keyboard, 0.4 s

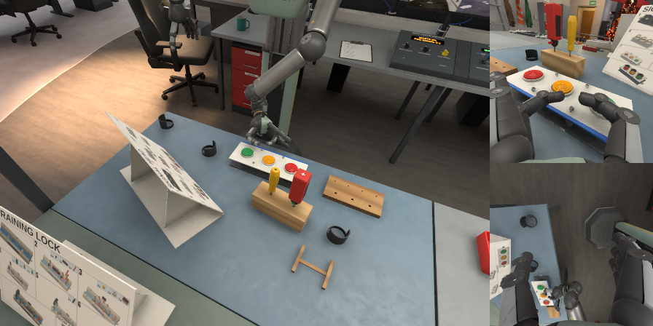R -255 441 1124, 1 100 0, 43 0 90, 126, tips 0 -73 145, 23 71 147, 0 71 147, -23 71 147. L 87 677 732, 4 12 -99, -100 -1 -4, 19, tips 0 20 129, 23 -99 133, 0 -17 131, -23 -102 129. Base. Camera 759, 2 73 68, 100 -2 0

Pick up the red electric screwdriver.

L> a1 r16 s1 i11 j1 ring 0 -1 -1
